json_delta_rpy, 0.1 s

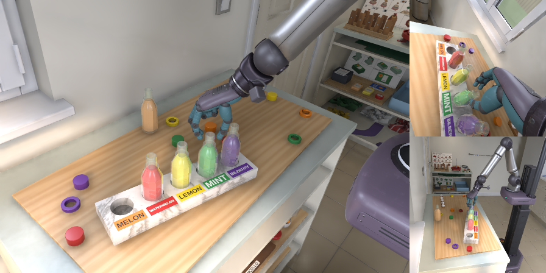R 489 143 1013, 0 0 -100, 79 61 0, 32, tips 14 23 125, 24 70 126, 6 70 126, -10 42 57, -22 41 51. Base. Camera 86 649 1491, 51 -62 -60, -73 -68 7

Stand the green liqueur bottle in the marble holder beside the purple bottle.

{"arm": {"position": {"x": 12.9, "y": -2.1, "z": 10.1}, "rotation": {"roll": 0.0, "pitch": 0.0, "yaw": -0.7}, "grip": 0.48, "thumb": {"thumb_x": 0.1, "thumb_y": 1.8, "thumb_z": 0.0}, "ring": {"ring_x": 0.1, "ring_y": 0.3, "ring_z": 0.9}, "little": {"little_x": -0.1, "little_y": 0.1, "little_z": 1.1}}}
